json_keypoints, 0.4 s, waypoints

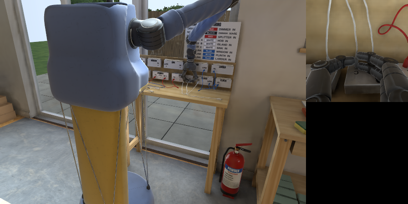R 726 -318 896, 8 2 -100, 9 100 3, 3, tips 0 -16 159, 15 7 161, -15 12 160. Camera -963 -661 1377, 86 34 -37, 38 -93 1
{"arm": {"points": [715.7, -320.2, 1015.6, 724.7, -329.3, 895.7, 726.8, -306.7, 896.3], "thumb": [0.0, -15.6, 159.0], "index": [15.2, 7.3, 160.8], "middle": [-15.2, 11.9, 160.3]}}

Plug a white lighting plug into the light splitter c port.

{"arm": {"points": [716.1, -319.6, 1015.3, 724.9, -328.2, 895.5, 727.0, -307.7, 895.9], "thumb": [0.0, -5.5, 153.1], "index": [15.2, -1.7, 155.9], "middle": [-15.2, 3.5, 156.4]}}
